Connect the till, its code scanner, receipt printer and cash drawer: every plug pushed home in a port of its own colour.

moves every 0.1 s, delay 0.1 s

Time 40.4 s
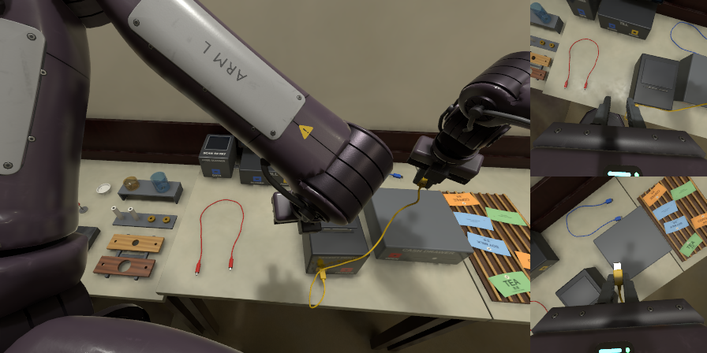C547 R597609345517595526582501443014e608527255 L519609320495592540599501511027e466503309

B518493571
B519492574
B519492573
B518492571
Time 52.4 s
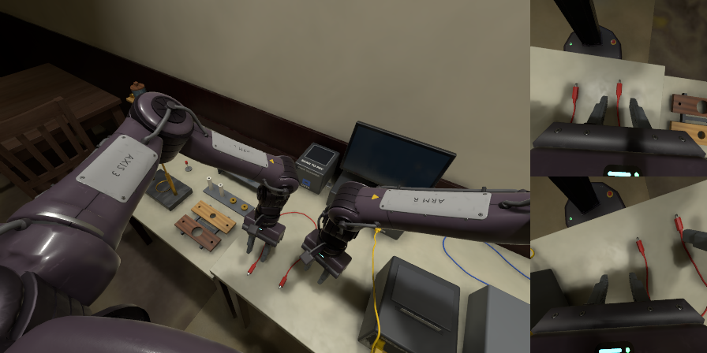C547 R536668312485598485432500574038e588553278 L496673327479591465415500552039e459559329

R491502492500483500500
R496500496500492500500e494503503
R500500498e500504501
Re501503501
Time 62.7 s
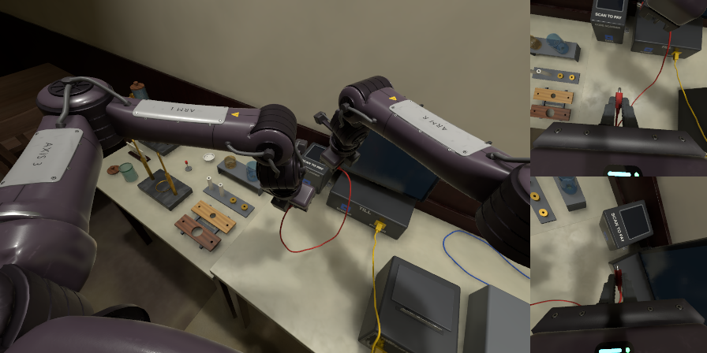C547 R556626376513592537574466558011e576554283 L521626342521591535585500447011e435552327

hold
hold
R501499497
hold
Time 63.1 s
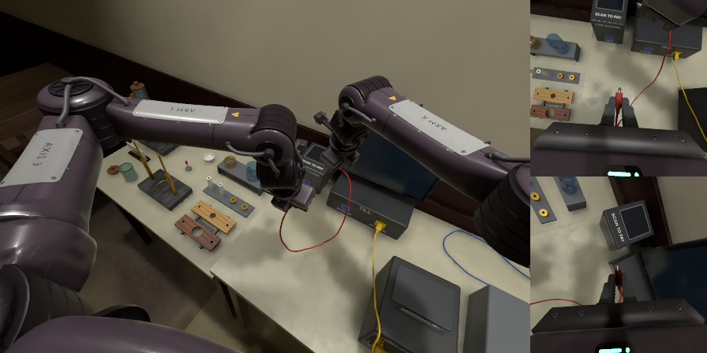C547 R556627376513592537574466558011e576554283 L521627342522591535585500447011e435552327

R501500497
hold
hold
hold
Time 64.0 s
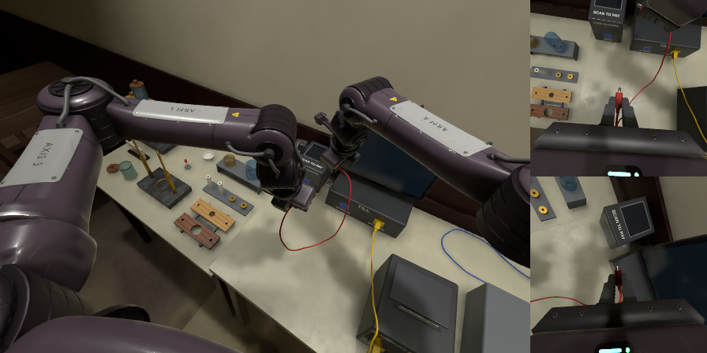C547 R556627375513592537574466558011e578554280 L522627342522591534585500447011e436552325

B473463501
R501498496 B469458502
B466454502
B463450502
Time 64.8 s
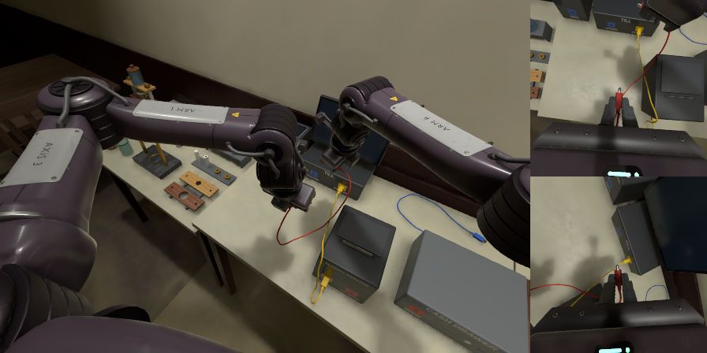C547 R556627376513592537574466558011e577554282 L521627342522591535585500447011e435552327

B463450502
B466453502
B469458502
B473464501
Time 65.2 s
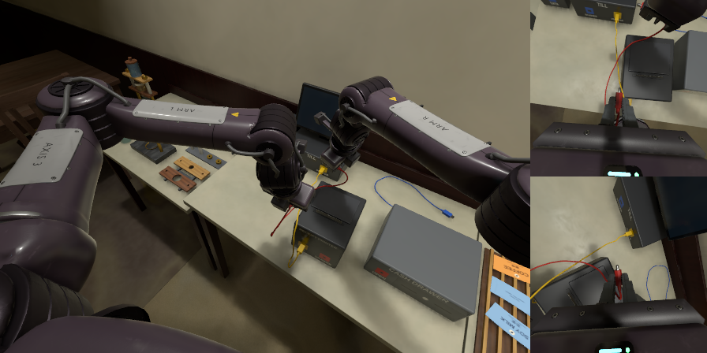C547 R556627376513592537574466558011e576554283 L521627343521591535585500447011e434552328

B478470501
B483477501
B489485501
B495493500
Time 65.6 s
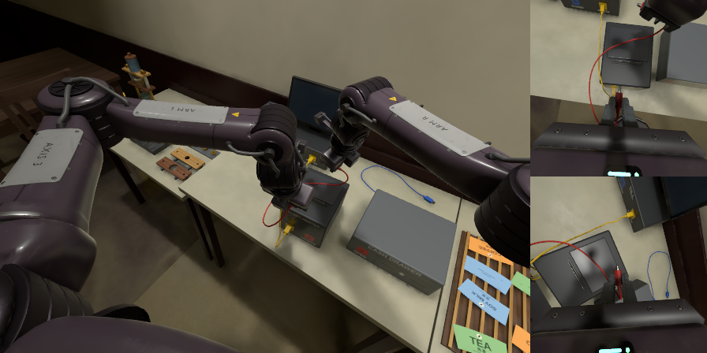C547 R556627377513592537574466558011e575554284 L521626343521591535585500447011e434552329

hold
hold
hold
hold
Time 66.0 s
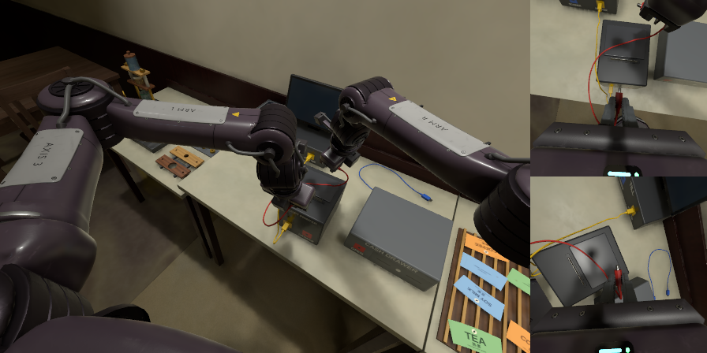C547 R556627376513592537574466558011e576554283 L521627343521591534585500447011e435552327

hold
hold
L501499498
hold
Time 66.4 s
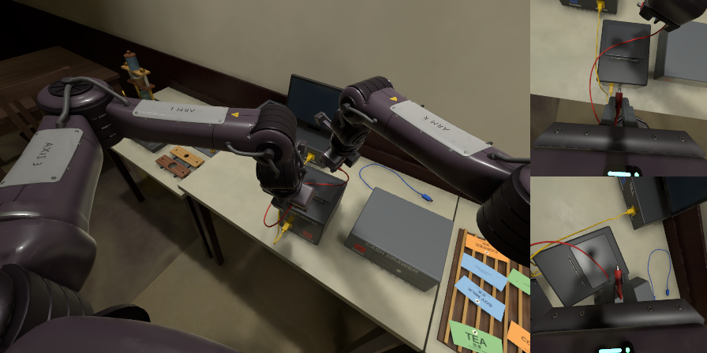C547 R556627376513592537574466558011e577554283 L521626342522591535585500447011e435552327

hold
L500498499
R501504498 L501491498e502492500
R502510498 L501484498e503488500
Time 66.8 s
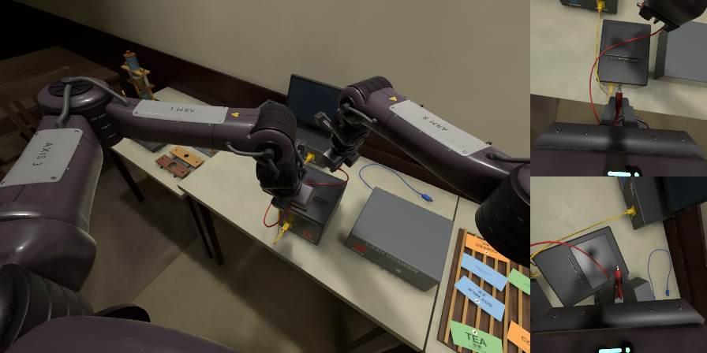C547 R556627376513592537574466558011e576554283 L521626342522591534585500447011e435552327

R502517498 L500478499e499488499
R502522498500501500500 L500478500
R501520499 L500497501
R500513499 L500520501
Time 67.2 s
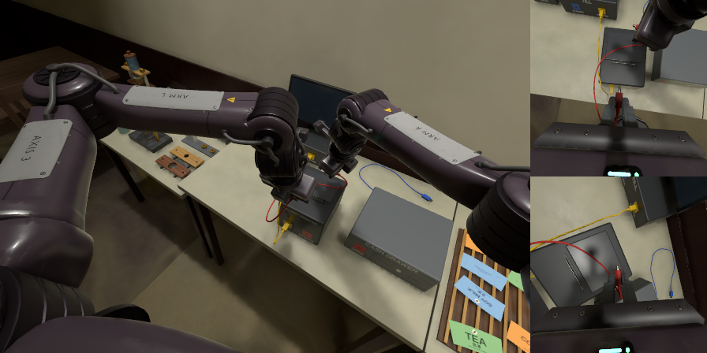C547 R556634376513592537575466557011e575558283 L521618343522591535585500447011e434546327

R500506499 L500537501
L500545499
R501499497 L500548498500501500500e502523501
L500548498e503522500
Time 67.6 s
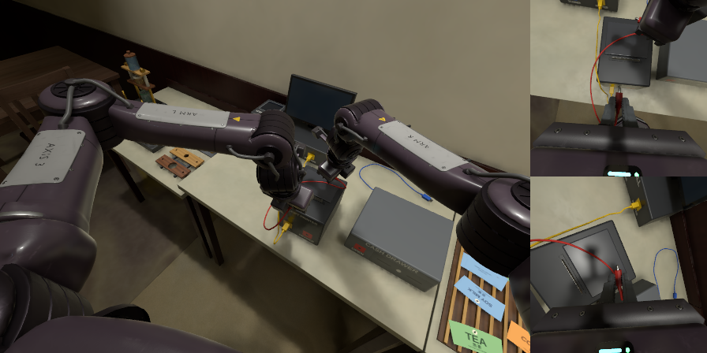C547 R556638377514592537575466557011e574560283 L521633343521592534585500447011e435554327

L500546498e504523499
L500543498e504521499
L500533499e505515499
L500520499
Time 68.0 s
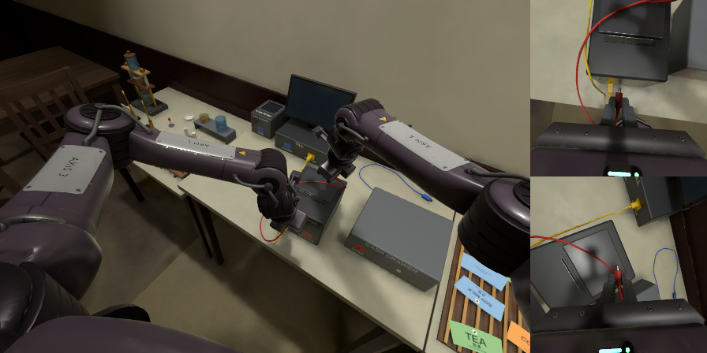C547 R556638376514592537575466557011e574560283 L521651343521592534584500446011e436563327

L500508498
hold
L501499499
L501499499
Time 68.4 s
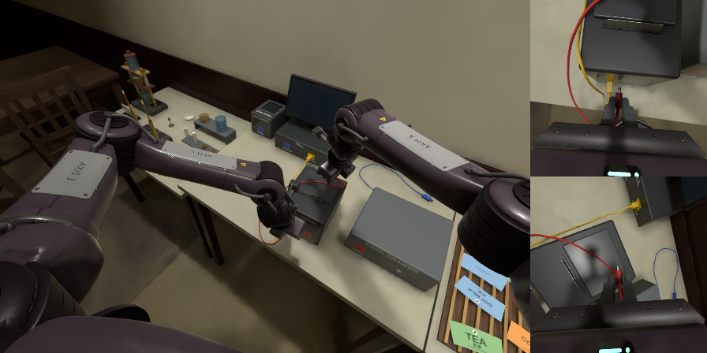C547 R556638376514592537575466557011e574560283 L521660343522592534584500446011e437566327

hold
hold
R500504497 L503503497
R500509497 L507508495
R499514497501501499500 L512515493501500500500
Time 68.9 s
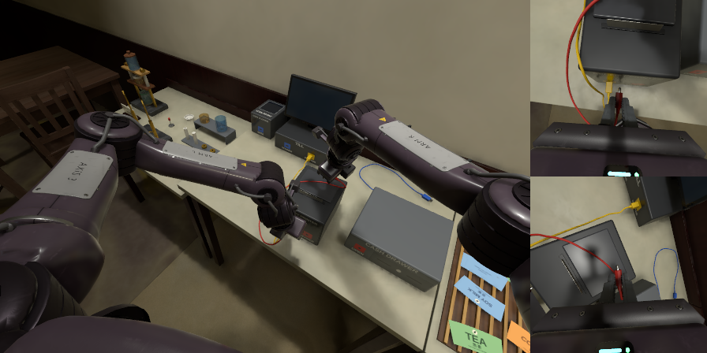C547 R556639376514592537575466557011e574560283 L522660343522592534584500446011e438566327

R499515498 L516520490
R500513498 L517523489
R501509498 L516522490
R500507497 L514517494e518510499
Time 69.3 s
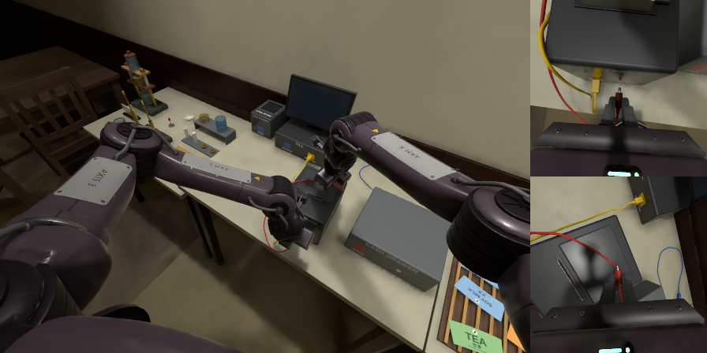C547 R556645376515592537575465556011e573564283 L528669340522591535584500446011e445572327

R500507497 L511511498e514504500
R501506497 L507505500
R501508498 L504501502
R501510498
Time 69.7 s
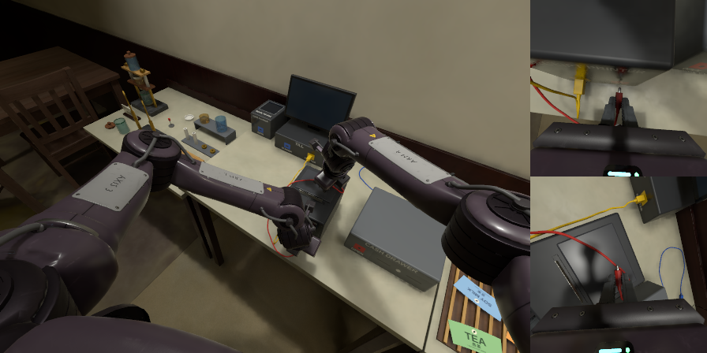C547 R555648377515592538575465556011e572565283 L532675339522591535584500446011e451575327

R501512498
hold
hold
hold
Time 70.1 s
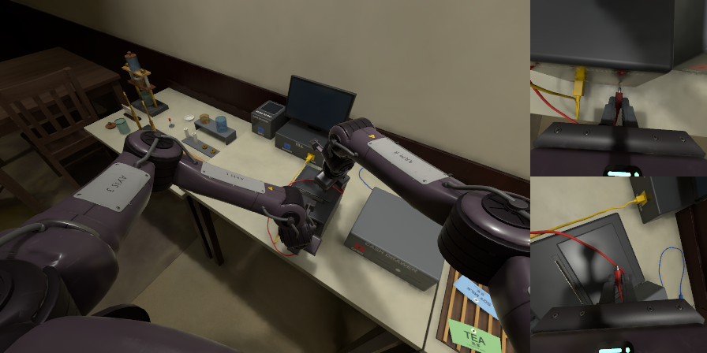C547 R556648378515591538575465556011e571566285 L533675340522591535584500446011e452575328

hold
L501500502
hold
L500500501
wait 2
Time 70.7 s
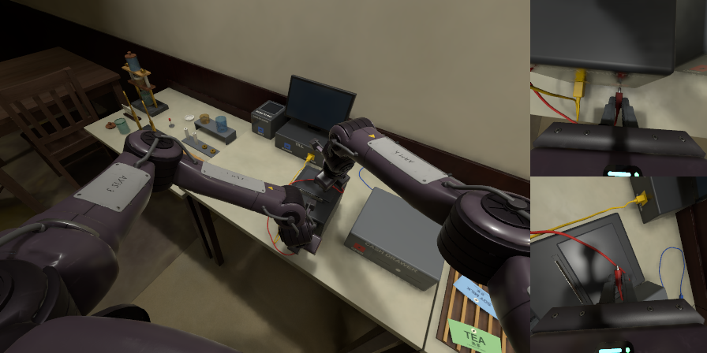C547 R556648378515591538575465556011e571566285 L533675341522591535584500446011e452575328

L501500500500501500500
L502500501
L502500502
L503500503
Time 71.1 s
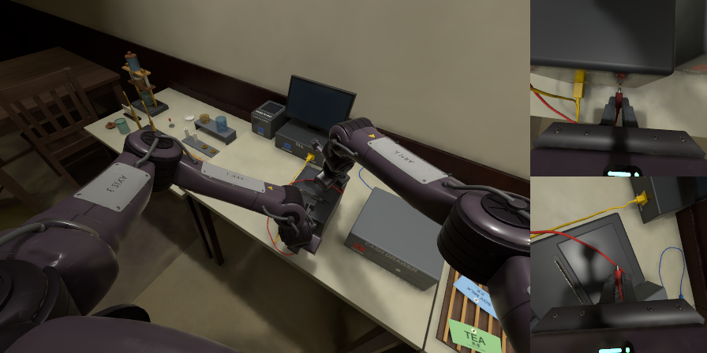C547 R556648378515591538575465556011e571566285 L534675341522591535584500445011e452575328

L503500504
L504499505
L505499506
L505500506
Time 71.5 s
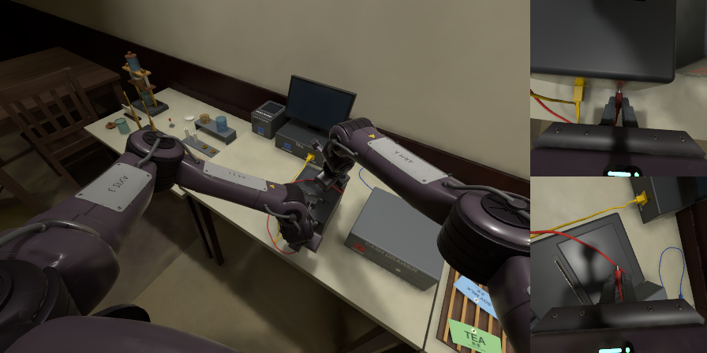C547 R556648378515591538575465556011e571566285 L535675343522591534584501445011e453576328

L505500506500500499500
hold
hold
R500513497 L506500508
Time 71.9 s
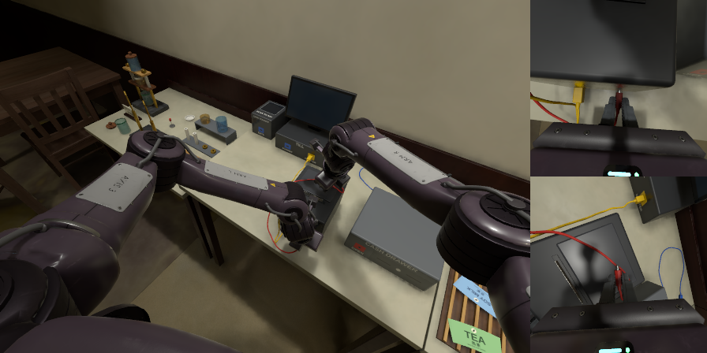C547 R556648378515591538575464556011e571566285 L535675343522592533584500445011e454576328

R499514496 L509500511
R498515495 L510500514
R498516494 L510500514
hold
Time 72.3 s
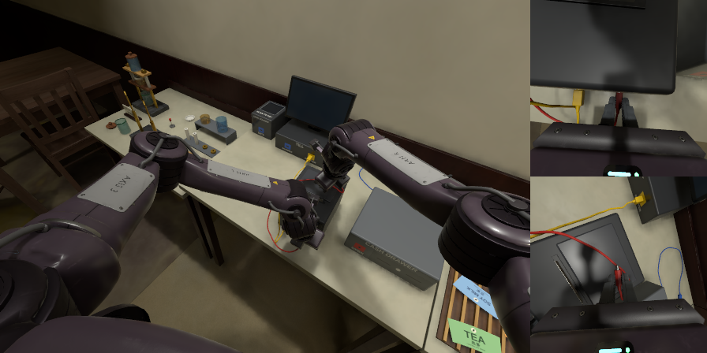C547 R557648379516591539575463555011e572566285 L536675345521592532583500445011e455576329

L510500513
R499516496 L507500508
R500516498 L504500504
R501516498 L503500503
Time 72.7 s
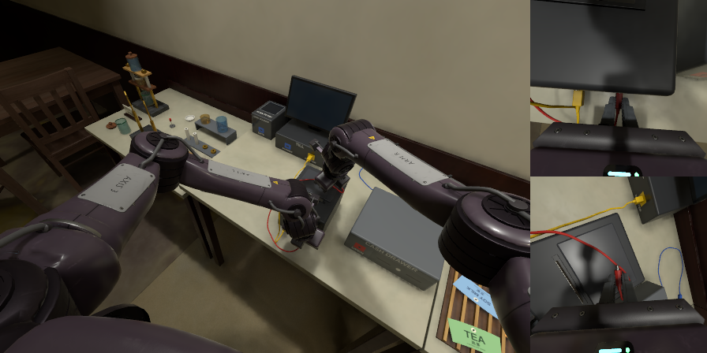C547 R557648379516591539575463555011e572566285 L536675345521592532584500445011e455576329

hold
hold
L502500500
L501500499e500497501
L500500498
